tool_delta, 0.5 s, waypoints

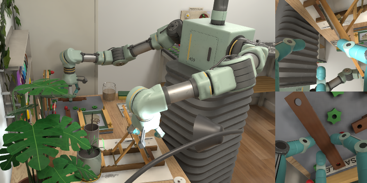R -331 704 1408, -1 100 -1, -71 -1 -71, 27, tips 0 -19 146, 23 13 147, -17 9 145. L 69 528 851, 13 75 65, -91 36 -22, 61, tips 0 39 147, 33 -19 146, -33 -19 146. Base. Camera 763, 3 42 91, 100 -6 0

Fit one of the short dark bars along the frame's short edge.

R616477471500500499485t500503498i490495496m504498498 L500500500500500500501t500500500i500500500m500499500 B500500500
